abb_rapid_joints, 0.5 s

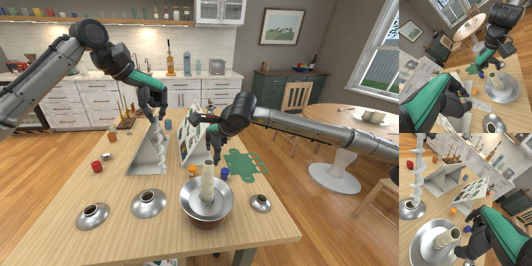R joints 90 51 -79 110 -120 75 -121, 533 -131 299, 0 5 -100, 100 7 0, 42, tips 15 7 124, 15 86 126, 6 43 72, -10 41 63, -21 39 56. L joints 86 23 -48 81 79 -89 -7, 551 34 434, 1 -1 -100, -54 84 -2, 1, tips 15 -34 124, 16 -58 126, 7 -44 67, -10 -42 59, -21 -40 54. Torso joints 298. Base. Camera 124 -14 619, 86 -15 -49, -17 -99 1
T_ROB_R: MoveAbsJ [89.7,50.7,-79.3,110.4,-119.7,74.6,-121.4], vmax, fine, tool0;
T_ROB_R: g_MoveTo 42.2;
T_ROB_R: Set_thumb [15.0,7.5,124.3];
T_ROB_R: Set_index [15.1,86.1,125.6];
T_ROB_R: Set_middle [6.4,43.3,72.5];
T_ROB_R: Set_ring [-9.9,41.0,63.2];
T_ROB_R: Set_little [-21.4,39.3,56.0];
T_ROB_L: MoveAbsJ [86.0,23.4,-48.0,81.0,78.5,-88.7,-6.6], vmax, fine, tool0;
T_ROB_L: g_MoveTo 1.4;
T_ROB_L: Set_thumb [15.0,-34.4,124.3];
T_ROB_L: Set_index [15.8,-58.0,125.7];
T_ROB_L: Set_middle [6.7,-43.7,66.6];
T_ROB_L: Set_ring [-9.9,-41.9,59.3];
T_ROB_L: Set_little [-21.3,-40.4,53.6];
Set_torso [297.8];
Set_base [0.0,0.0,0.0];

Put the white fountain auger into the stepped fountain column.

T_ROB_R: MoveAbsJ [81.3,72.0,-74.1,112.8,-111.3,58.0,-120.0], vmax, fine, tool0;
T_ROB_R: g_MoveTo 42.8;
T_ROB_R: Set_thumb [15.0,7.0,124.3];
T_ROB_R: Set_index [15.3,86.5,125.6];
T_ROB_R: Set_middle [6.4,43.7,74.0];
T_ROB_R: Set_ring [-9.8,40.0,65.6];
T_ROB_R: Set_little [-20.5,38.7,58.4];
T_ROB_L: MoveAbsJ [96.7,12.1,-49.9,71.2,74.3,-91.2,2.8], vmax, fine, tool0;
T_ROB_L: g_MoveTo 0.0;
T_ROB_L: Set_thumb [15.4,-39.4,123.3];
T_ROB_L: Set_index [16.2,-52.4,124.2];
T_ROB_L: Set_middle [6.6,-43.7,66.6];
T_ROB_L: Set_ring [-10.0,-41.9,59.4];
T_ROB_L: Set_little [-20.8,-40.4,53.5];
Set_base [0.0,0.1,0.0];
